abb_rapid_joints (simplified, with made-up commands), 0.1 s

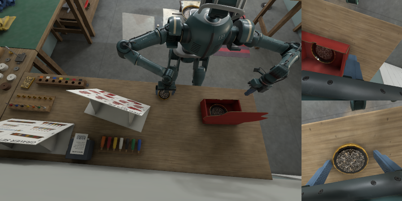R joints 93 65 -105 132 -103 77 -112, 348 -235 17, 9 1 -100, -2 100 1, 107. L joints 76 76 -64 125 94 -90 50, 380 286 127, 15 -16 -98, -1 99 -16, 0. Torso joints 303. Base. Camera 769 -345 906, -38 1 -93, -3 100 2
T_ROB_R: MoveAbsJ [92.7,65.1,-105.4,132.2,-102.6,77.2,-112.4], v10, fine, tool0;
T_ROB_R: g_MoveTo 107.2;
T_ROB_L: MoveAbsJ [76.4,76.2,-64.1,125.2,94.1,-89.7,50.1], v10, fine, tool0;
T_ROB_L: g_MoveTo 0.0;
Set_torso [303.4];
Set_base [0.0,0.0,0.0];

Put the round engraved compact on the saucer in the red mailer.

T_ROB_R: MoveAbsJ [92.8,65.1,-105.3,132.2,-102.5,77.3,-112.4], v10, fine, tool0;
T_ROB_R: g_MoveTo 67.2;
Set_base [-0.1,0.0,0.0];
